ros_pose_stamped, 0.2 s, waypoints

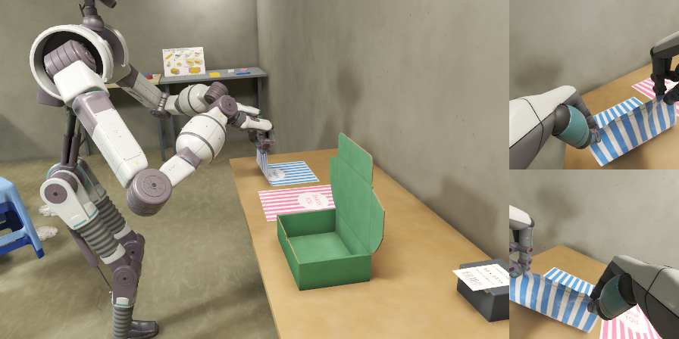R 662 -58 148, 20 20 -96, 98 1 21, 0, tips 21 47 154, 25 65 155, 9 55 81. L 656 128 147, 21 -19 -96, -98 -1 -21, 0, tips 21 -48 154, 25 -66 155, 9 -55 81. Base. Camera 432 -1623 666, 11 93 -36, 99 -14 -5
right_pose: {position: {x: 0.6622, y: -0.0583, z: 0.1482}, orientation: {x: 0.689, y: 0.710, z: 0.142, w: 0.004}}
right_gripper: {position: 0.0000}
right_thumb: {thumb_x: 0.0208, thumb_y: 0.0474, thumb_z: 0.1536}
right_index: {index_x: 0.0250, index_y: 0.0648, index_z: 0.1551}
right_middle: {middle_x: 0.0088, middle_y: 0.0553, middle_z: 0.0805}
left_pose: {position: {x: 0.6564, y: 0.1279, z: 0.1467}, orientation: {x: -0.697, y: 0.703, z: -0.142, w: 0.010}}
left_gripper: {position: 0.0000}
left_thumb: {thumb_x: 0.0210, thumb_y: -0.0475, thumb_z: 0.1544}
left_index: {index_x: 0.0247, index_y: -0.0660, index_z: 0.1555}
left_middle: {middle_x: 0.0087, middle_y: -0.0551, middle_z: 0.0810}
base: {forward: 0.0000, left: 0.0000, turn_left: 0.000}

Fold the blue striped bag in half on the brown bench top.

right_pose: {position: {x: 0.7038, y: -0.0576, z: 0.1485}, orientation: {x: 0.697, y: 0.710, z: 0.086, w: -0.056}}
right_gripper: {position: 0.0001}
right_thumb: {thumb_x: 0.0214, thumb_y: 0.0565, thumb_z: 0.1513}
right_index: {index_x: 0.0261, index_y: 0.0573, index_z: 0.1526}
right_middle: {middle_x: 0.0088, middle_y: 0.0548, middle_z: 0.0812}
left_pose: {position: {x: 0.6986, y: 0.1275, z: 0.1462}, orientation: {x: -0.706, y: 0.701, z: -0.085, w: -0.051}}
left_gripper: {position: 0.0004}
left_thumb: {thumb_x: 0.0220, thumb_y: -0.0580, thumb_z: 0.1514}
left_index: {index_x: 0.0259, index_y: -0.0568, index_z: 0.1527}
left_middle: {middle_x: 0.0087, middle_y: -0.0548, middle_z: 0.0811}
base: {forward: 0.0002, left: 0.0000, turn_left: 0.000}
